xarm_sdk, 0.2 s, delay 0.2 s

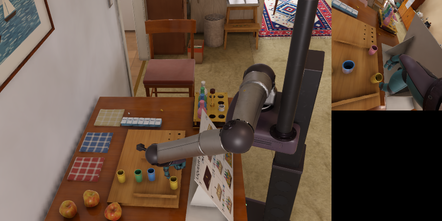R 345 215 121, 0 -1 -100, -23 -97 1, 49, tips 15 15 124, 24 78 125, 6 79 125, -10 40 66, -21 39 60. Base. Camera -72 1106 1200, 34 -72 -61, -92 -38 -7
arm.set_servo_cartesian([345.4, 215.3, 121.2, 179.6, -0.4, -13.2])
arm.set_gripper_position(434)
arm.move_thumb(15.2, 14.5, 124.2)
arm.move_index(23.8, 78.3, 125.2)
arm.move_middle(5.9, 78.7, 125.2)
arm.move_ring(-9.6, 40.0, 66.2)
arm.move_little(-21.1, 39.4, 59.5)
base.move(0.0, 0.0, 0.0)

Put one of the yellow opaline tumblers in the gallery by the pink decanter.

arm.set_servo_cartesian([345.6, 215.1, 92.1, 180.0, -0.3, -13.3])
arm.move_thumb(15.4, 14.2, 124.2)
arm.move_index(23.7, 78.3, 125.1)
arm.move_ring(-9.6, 40.0, 65.9)
arm.move_little(-20.5, 38.6, 59.1)
base.move(0.1, 0.0, 0.0)
